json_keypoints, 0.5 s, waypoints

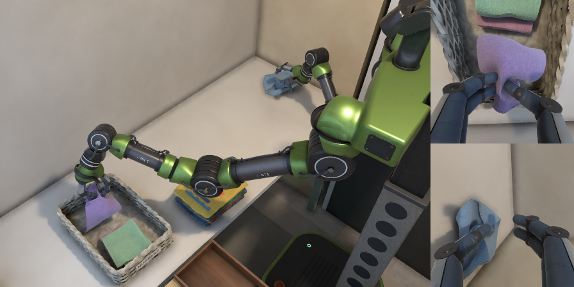R 586 -397 932, 86 -7 -51, 51 -4 86, 33, tips 0 -26 146, 12 24 147, -12 24 147. L 683 582 956, 0 -2 -100, 24 97 -2, 7, tips 0 10 141, 12 -14 145, -12 -14 145. Base. Camera -140 978 2050, 44 -54 -72, -77 -64 1
{"right": {"points": [482.7, -389.0, 992.8, 572.2, -395.9, 908.8, 599.2, -397.8, 954.6], "thumb": [0.0, -25.9, 146.0], "index": [11.5, 24.3, 146.8], "middle": [-11.5, 24.4, 147.0]}, "left": {"points": [683.9, 585.1, 1075.8, 686.6, 595.3, 955.5, 680.1, 569.3, 956.1], "thumb": [0.0, 9.9, 141.1], "index": [11.5, -14.1, 145.0], "middle": [-11.5, -13.8, 145.1]}, "base": [0.0, 0.0, 0.000]}

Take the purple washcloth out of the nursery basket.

{"right": {"points": [482.5, -389.4, 1126.3, 572.0, -396.3, 1042.2, 599.1, -398.2, 1088.2], "thumb": [0.0, -26.0, 145.9], "index": [11.5, 24.4, 146.8], "middle": [-11.5, 24.6, 146.9]}, "left": {"points": [682.0, 584.0, 1215.2, 683.8, 591.8, 1095.1, 679.1, 572.4, 1095.4], "thumb": [0.0, -11.9, 129.2], "index": [11.5, 6.5, 135.6], "middle": [-11.5, 7.2, 135.1]}, "base": [0.0, -0.1, 0.000]}
